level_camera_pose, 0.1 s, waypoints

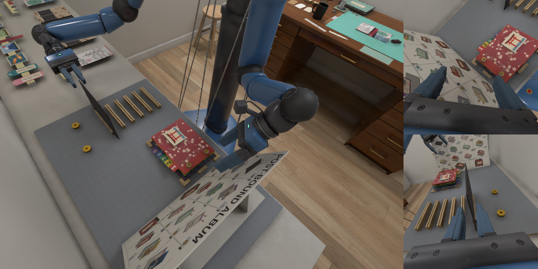R -415 534 579, 64 34 -69, -74 0 -68, 25. L 96 474 268, -63 76 -14, 18 32 93, 94. Base. Camera 670, 7 82 57, 100 -8 0
R396633395564534431426500432025 L524619317437576486518532593094 B500500500

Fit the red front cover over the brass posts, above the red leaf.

R398635393 L524618317437577485518532593094
